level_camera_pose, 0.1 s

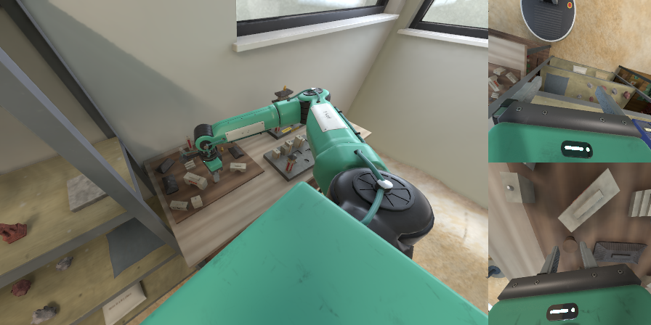R -130 561 426, 0 100 0, -58 0 81, 42. L -382 251 -66, 0 100 0, -75 0 -66, 110. Base. Head -41 48. Camera 1473, 0 75 67, 100 0 0
R468640357500600500442500581042 L404563234500600500425500434110 B500500500 E500500

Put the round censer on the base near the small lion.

R468642357
